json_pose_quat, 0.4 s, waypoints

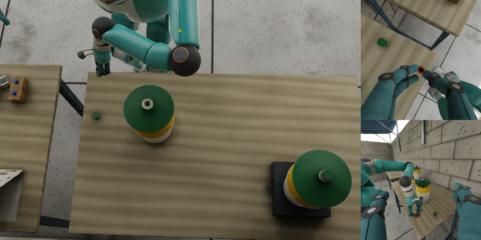R 345 -157 386, 19 98 -7, 98 -19 2, 126, tips 0 -75 146, 12 74 147, -12 74 147. L 352 41 99, 22 -21 -95, -68 -73 0, 7, tips 0 12 144, 12 -12 146, -12 -12 145. Base. Camera 769 611 1318, -27 -17 -95, -41 91 -4
{"right": {"position": [0.345, -0.157, 0.386], "rotation": [0.425, -0.561, -0.472, -0.531], "gripper": 0.126, "thumb": [0.000, -0.075, 0.146], "index": [0.012, 0.074, 0.147], "middle": [-0.012, 0.074, 0.147]}, "left": {"position": [0.352, 0.041, 0.099], "rotation": [0.058, 0.919, -0.362, 0.144], "gripper": 0.007, "thumb": [0.000, 0.012, 0.144], "index": [0.012, -0.012, 0.146], "middle": [-0.012, -0.012, 0.145]}, "base": [0.000, 0.000, 0.000]}

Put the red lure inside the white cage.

{"left": {"position": [0.365, 0.080, 0.192], "rotation": [0.037, 0.959, -0.237, 0.148], "gripper": 0.004, "thumb": [0.000, 0.010, 0.144], "index": [0.012, -0.009, 0.145], "middle": [-0.012, -0.011, 0.145]}}
